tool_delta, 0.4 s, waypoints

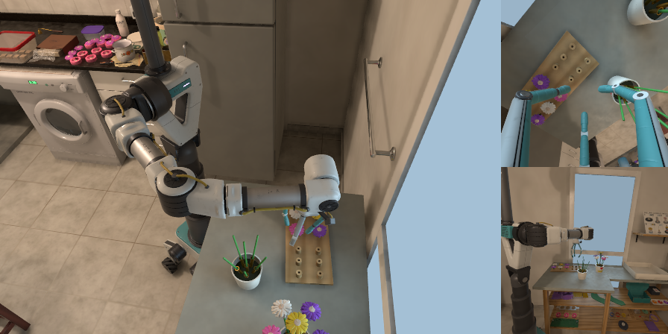R 98 940 596, -17 98 4, -98 -16 -15, 65, tips 0 -39 199, 34 19 200, -33 19 200. Base. Camera 1127, -4 73 68, 100 5 0

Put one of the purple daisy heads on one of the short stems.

R426374579519507500501t500500500i500500500m500500500 B500500500
